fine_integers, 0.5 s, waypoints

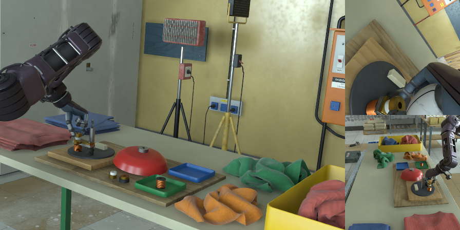R 502 5 101, -7 -25 -97, 96 -28 0, 9, tips 14 24 104, 13 54 105, 5 37 57, -8 34 52, -17 33 47. Base. Camera -644 -1062 505, 84 51 -20, 53 -84 7
50221,512,10115,23741,17803,-3078,855,1430,2424,10430,1260,5414,10529,520,3665,5711,-798,3384,5156,-1711,3267,4657,0,0,0

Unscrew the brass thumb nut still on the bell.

50177,487,10189,15634,24567,-2046,0,1698,5535,9006,1958,2232,8893,520,3665,5411,-792,3377,4863,-1712,3268,4366,7,-2,1
